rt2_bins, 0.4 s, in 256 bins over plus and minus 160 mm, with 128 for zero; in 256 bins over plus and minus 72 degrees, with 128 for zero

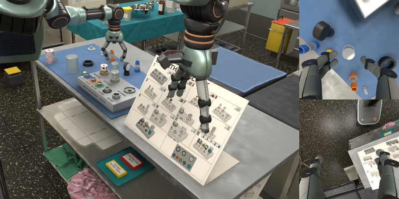R 410 -383 364, 0 0 -100, 0 100 0, 126, tips 0 -75 146, 12 74 147, -12 74 147. L 491 576 74, 0 -1 -100, -95 32 -1, 55, tips 0 37 145, 12 -36 146, -12 -36 147. Base. Camera 99 -913 736, 32 80 -51, 94 -34 6

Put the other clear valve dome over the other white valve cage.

0 128 128 128 128 128 128 0 128 128 128 128 128 128 128 128 128 128 129 123 128 128 128 143 128 128 128 128 128 128 128 128 128 128 128 128
